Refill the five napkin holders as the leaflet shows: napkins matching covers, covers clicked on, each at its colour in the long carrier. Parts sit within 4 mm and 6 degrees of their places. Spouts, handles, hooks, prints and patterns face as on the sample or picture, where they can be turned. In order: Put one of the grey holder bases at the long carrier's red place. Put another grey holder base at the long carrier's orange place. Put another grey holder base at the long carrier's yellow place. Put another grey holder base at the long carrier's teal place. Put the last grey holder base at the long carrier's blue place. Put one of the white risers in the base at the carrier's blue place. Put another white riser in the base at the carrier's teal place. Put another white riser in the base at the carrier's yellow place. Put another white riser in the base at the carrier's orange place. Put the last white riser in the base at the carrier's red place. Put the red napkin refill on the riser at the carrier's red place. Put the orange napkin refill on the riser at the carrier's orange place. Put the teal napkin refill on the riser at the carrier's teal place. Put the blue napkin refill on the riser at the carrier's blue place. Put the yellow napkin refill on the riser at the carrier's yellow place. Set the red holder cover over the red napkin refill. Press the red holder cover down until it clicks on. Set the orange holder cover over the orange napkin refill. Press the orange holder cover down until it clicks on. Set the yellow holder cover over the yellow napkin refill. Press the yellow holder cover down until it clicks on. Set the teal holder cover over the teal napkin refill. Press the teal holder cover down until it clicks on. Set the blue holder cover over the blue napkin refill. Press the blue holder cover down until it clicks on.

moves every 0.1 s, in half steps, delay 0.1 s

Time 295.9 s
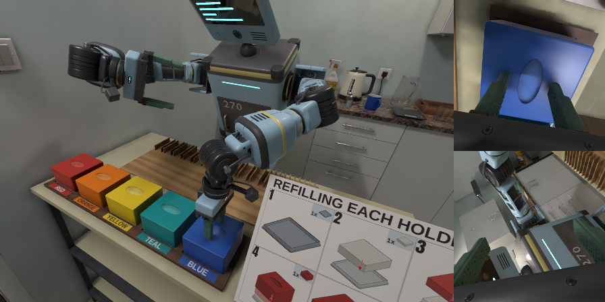C529 R468535400594526519470594516110e421537464 L499616349500600500453500412052e561541388

hold
L500522500
L500508500
L500480500
L500448504500500500540
L507418516499500502540
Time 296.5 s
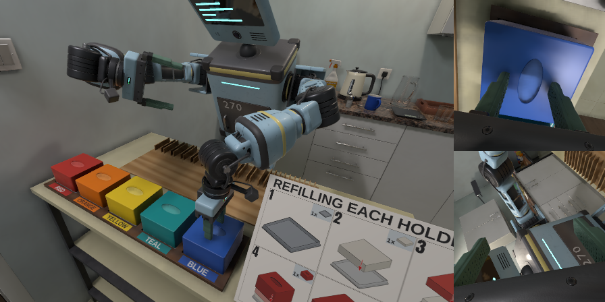C529 R468536399595526519470594517110e421537464 L499615349501600500453500412052e562540388

L515410528499500502540e534436501
L521412534500500500535
L520422536
L515446528
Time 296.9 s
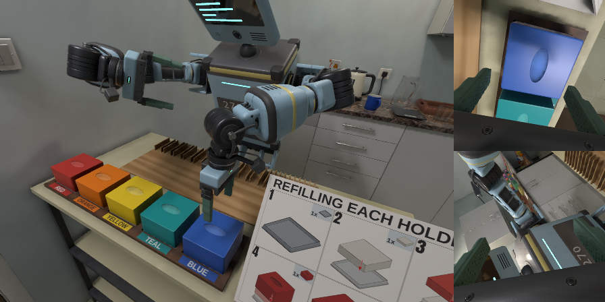C529 R468535399594526519470594516110e421537464 L502597354500600499453499412104e569528388

L509472515
L504490506
hold
hold
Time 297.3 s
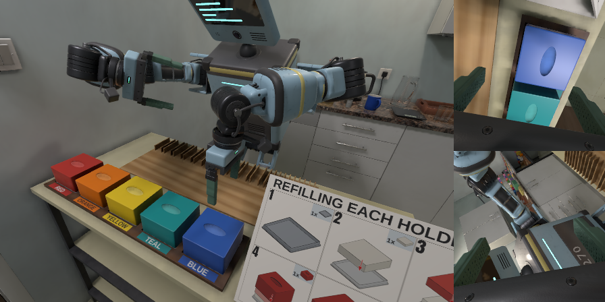C529 R468535399594526519470594516110e421537464 L504589358500600499453500411110e574523389

hold
hold
hold
hold
